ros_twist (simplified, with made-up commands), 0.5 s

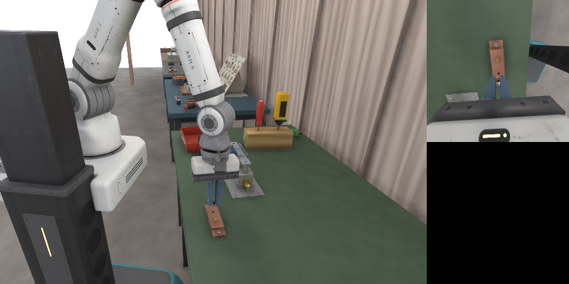R -66 -379 898, 0 0 -100, -32 95 0, 8. Base. Camera -617 -439 1310, 91 11 -41, 12 -99 2

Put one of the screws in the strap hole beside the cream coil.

twist: {linear: {x: 0.142, y: -0.079, z: 0.110}, angular: {x: 0.01, y: 0.01, z: 0.00}}
gripper: {position: 0.000}
cmd_vel: {linear: {x: 0.000, y: 0.000}, angular: {z: 0.000}}
